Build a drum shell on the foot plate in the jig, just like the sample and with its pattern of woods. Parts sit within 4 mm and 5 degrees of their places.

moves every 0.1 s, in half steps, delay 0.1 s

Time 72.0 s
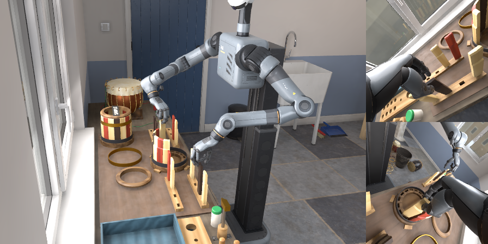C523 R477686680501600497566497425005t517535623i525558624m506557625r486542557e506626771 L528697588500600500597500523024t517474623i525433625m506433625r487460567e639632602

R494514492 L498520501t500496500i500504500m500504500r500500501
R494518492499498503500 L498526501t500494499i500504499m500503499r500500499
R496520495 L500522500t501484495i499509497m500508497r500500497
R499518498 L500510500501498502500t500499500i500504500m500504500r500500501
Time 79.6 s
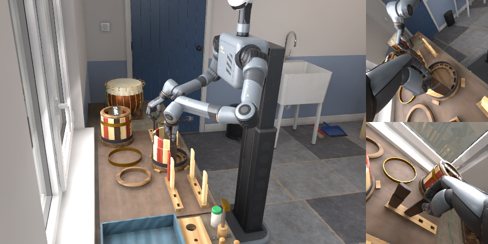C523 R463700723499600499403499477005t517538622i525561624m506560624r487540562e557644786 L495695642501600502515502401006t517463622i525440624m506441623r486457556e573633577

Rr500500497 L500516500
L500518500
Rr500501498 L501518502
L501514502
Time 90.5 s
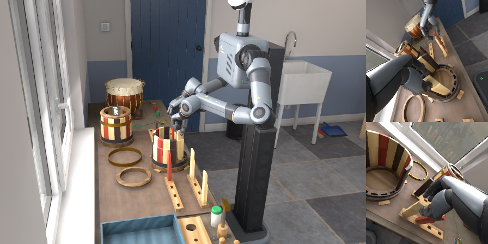C523 R496695713500600500403500476025t517526624i525568624m506568624r487540566e585642782 L504688648499600502552502415005t516464623i524442624m506443624r487458557e589634576

R499522498t500502500i500499500 L488514496499496498500
R499526498t500504500i500496500m500496500 L490518498499496498500
R500522500m500496500 L495518498
R501512502t500504500i500496500m500496500 L498518501500498500500
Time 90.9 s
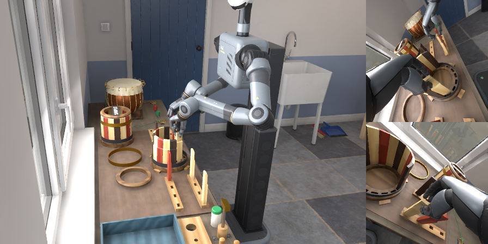C523 R496699713500600500403500476018t517530623i525565624m506564624r487540566e585643781 L502691647501600501554501416005t516464623i524442624m506443624r487458557e588635577

R501504502t500504500i500496500m500496500 L500516500
Rt500504500i500496500m500496500 L502512499
Rt500504500i500496500m500496500
Rt499499500i500495500m500500501 L501502497
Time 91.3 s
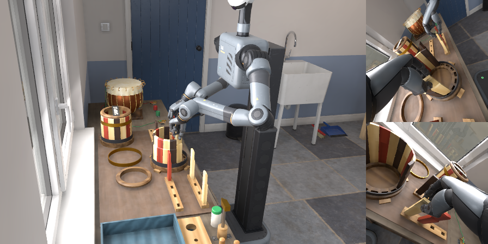C523 R496700713500600500403500476009t517534624i525560625m506560625r487540566e585643781 L502694647500600501554501416005t516464623i524442624m506443624r487458557e588636578

Rt501513496i500494498m500495498r500500499 L502502495
Rt503527489i499489495m500488494r500500497 L502502495
Rt505537481i499484492m500483490 L501506497
Rr500500497 L502510499
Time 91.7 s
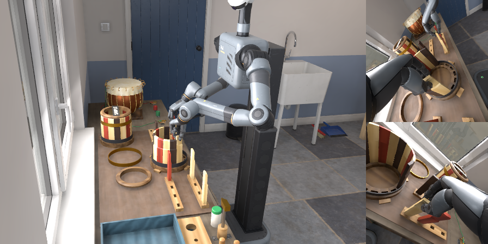C523 R496700713500600500403500476006t517536623i525559624m506559624r487540564e585643781 L502695647500600501554501416005t516464623i524442624m506443624r487458557e589636578

Ri499482492m500482490r500500497 L500516500
Rr500500497 L498518501
Rr500500497 L499516503
L500514500
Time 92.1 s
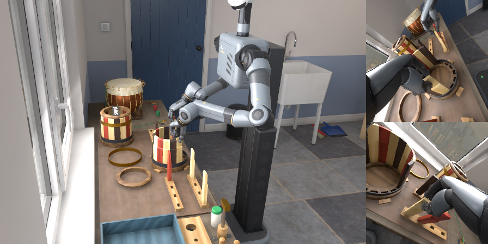C523 R496700713500600500403500476005t517537623i525559624m506559624r487540560e585643781 L502699647500600501554501416005t516464623i524442624m506443624r487458557e588637579

Rr500501497 L502508499
hold
hold
Rr500501499
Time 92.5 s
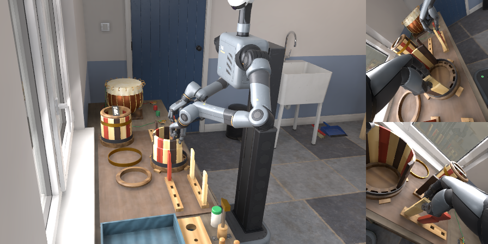C523 R496700713500600500403500476005t517537623i525559624m506559624r487541557e585643781 L502699647500600501554501416005t516464623i524442624m506443624r487458557e589637579

L500502500t505473488i499516493m500513494
Lt501490497i500505498m500504498
Lt500501500i500499500m500499500
Lt500501500i500499500m500499500
Lt500501500i500499500m500499500
Lt500502500i500498500m500498500
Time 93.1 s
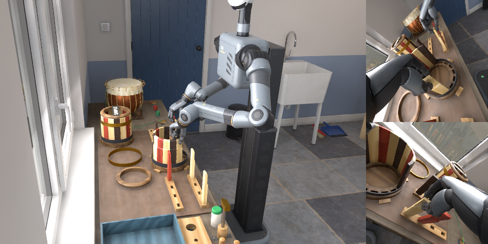C523 R496700713500600500403500476005t517537623i525559624m506559624r487542557e585643781 L502700647500600501554501416010t516467623i525440625m506441624r487458557e589637579

Lt500505500i501494500m500494500r500501502
Lt500509500i501492500m500491500r500501505
Rt506534482r500501500 Lt500506500m500494500r500502506
Li500497500m500497500r500501506
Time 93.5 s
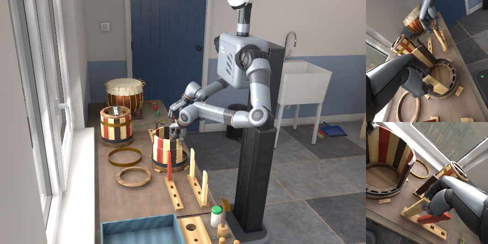C523 R496700713500600500403500476005t517537623i525559624m506559624r487542557e585643781 L502700647500600501554501416025t516474623i525433625m506433624r487459561e589637579

R500498500 Lt501500500r500500505
R500490500 Lr500500503
R500476500 Lr500500502
R500454500
